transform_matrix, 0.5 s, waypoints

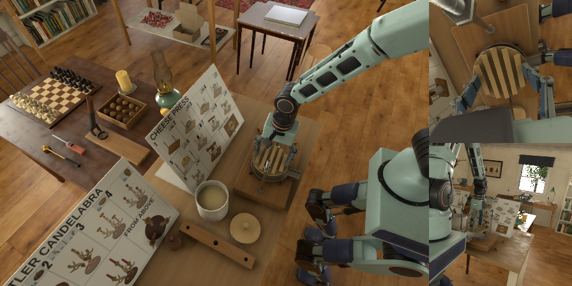R 410 -4 105, 1 0 -100, -100 2 -1, 99. Base. Camera 392 502 833, 26 -53 -80, -92 -39 -3
matrix: -0.020 -1.000 0.009 0.410 -1.000 0.020 0.000 -0.004 0.000 -0.009 -1.000 0.105; gripper: 0.099
base: 0.000 0.000 0.000

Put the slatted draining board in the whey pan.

matrix: -0.009 -1.000 0.011 0.409 -1.000 0.009 -0.002 -0.003 0.002 -0.011 -1.000 0.079; gripper: 0.091
